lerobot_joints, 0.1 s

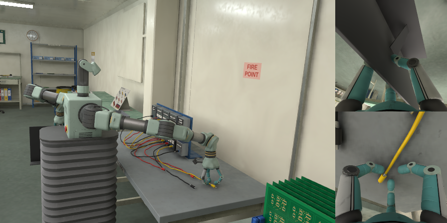R joints 86 33 -109 41 122 -86 21, 637 -423 6, 3 -12 -99, 98 20 0, 34, tips 0 -25 133, 21 12 132, -22 12 133. L joints 79 147 -107 112 -123 67 -136, -64 677 51, -2 25 -97, 3 -97 -25, 0, tips 0 7 147, 5 -6 146, -4 -6 145. Torso joints 376. Base. Camera -193 -1603 650, 41 89 -18, 91 -41 6
{"right_j1.pos": 85.6, "right_j2.pos": 33.4, "right_j3.pos": -109.5, "right_j4.pos": 40.9, "right_j5.pos": 121.9, "right_j6.pos": -85.8, "right_j7.pos": 21.5, "right_grip.pos": 24, "right_thumb_x.pos": 0.0, "right_thumb_y.pos": -25.0, "right_thumb_z.pos": 132.6, "right_index_x.pos": 21.5, "right_index_y.pos": 12.3, "right_index_z.pos": 132.4, "right_middle_x.pos": -21.9, "right_middle_y.pos": 12.4, "right_middle_z.pos": 133.0, "left_j1.pos": 78.6, "left_j2.pos": 146.9, "left_j3.pos": -107.0, "left_j4.pos": 111.8, "left_j5.pos": -122.5, "left_j6.pos": 67.5, "left_j7.pos": -136.1, "left_grip.pos": 0, "left_thumb_x.pos": 0.0, "left_thumb_y.pos": 6.8, "left_thumb_z.pos": 146.5, "left_index_x.pos": 5.0, "left_index_y.pos": -6.0, "left_index_z.pos": 146.3, "left_middle_x.pos": -3.9, "left_middle_y.pos": -6.3, "left_middle_z.pos": 145.1, "t1.pos": 375.7, "forward.pos": 0.0, "left.pos": 0.0, "turn_left.pos": 0.0}

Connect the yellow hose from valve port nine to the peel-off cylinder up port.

{"right_j1.pos": 84.0, "right_j2.pos": 32.7, "right_j3.pos": -108.9, "right_j4.pos": 39.0, "right_j5.pos": 121.3, "right_j6.pos": -84.4, "right_j7.pos": 20.1, "right_grip.pos": 24, "right_thumb_x.pos": 0.0, "right_thumb_y.pos": -24.9, "right_thumb_z.pos": 132.6, "right_index_x.pos": 21.6, "right_index_y.pos": 12.3, "right_index_z.pos": 132.3, "right_middle_x.pos": -22.0, "right_middle_y.pos": 12.4, "right_middle_z.pos": 132.9, "left_j1.pos": 78.2, "left_j2.pos": 147.2, "left_j3.pos": -106.5, "left_j4.pos": 112.3, "left_j5.pos": -122.6, "left_j6.pos": 67.7, "left_j7.pos": -135.9, "left_grip.pos": 40, "left_thumb_x.pos": 0.0, "left_thumb_y.pos": -30.7, "left_thumb_z.pos": 114.1, "left_index_x.pos": -34.7, "left_index_y.pos": 19.9, "left_index_z.pos": 97.2, "left_middle_x.pos": 33.9, "left_middle_y.pos": 19.7, "left_middle_z.pos": 99.1, "t1.pos": 375.9, "forward.pos": -0.1, "left.pos": -0.2, "turn_left.pos": 0.0}
